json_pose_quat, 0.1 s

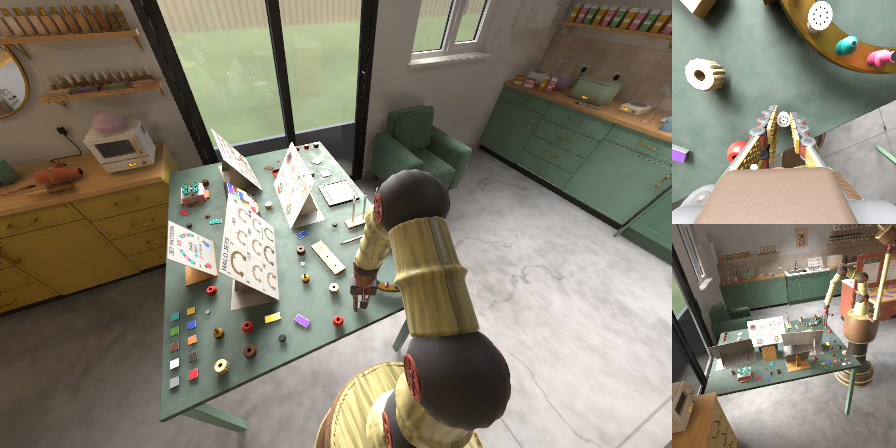R 422 -114 33, 1 0 -100, -45 -89 0, 19. Base. Camera 52 157 950, 64 -28 -72, -41 -91 0
{"arm": {"position": [0.422, -0.114, 0.033], "rotation": [0.001, 0.973, -0.231, 0.005], "gripper": 0.019}, "base": [0.000, 0.000, 0.000]}

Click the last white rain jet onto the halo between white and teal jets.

{"arm": {"position": [0.421, -0.114, 0.069], "rotation": [0.001, 0.973, -0.231, 0.004], "gripper": 0.000}}
